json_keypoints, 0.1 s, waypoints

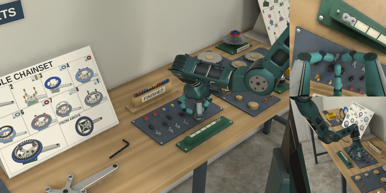R 304 299 7, 0 0 -100, -63 77 0, 23, tips 0 -20 136, 17 10 137, -17 10 137. Base. Camera -808 364 843, 82 9 -56, 9 -100 -3
{"arm": {"points": [303.5, 298.8, 127.0, 317.3, 281.7, 7.1, 289.8, 315.4, 7.0], "thumb": [0.0, -20.1, 136.5], "index": [17.2, 9.9, 136.8], "middle": [-17.5, 10.1, 136.7]}, "base": [0.0, 0.0, 0.000]}

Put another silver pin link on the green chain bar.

{"arm": {"points": [303.4, 298.5, 117.0, 317.2, 281.8, -3.0, 290.0, 315.3, -3.0], "thumb": [0.0, -19.6, 136.9], "index": [16.7, 9.7, 136.7], "middle": [-17.0, 9.9, 136.6]}, "base": [-0.4, 0.0, -0.001]}
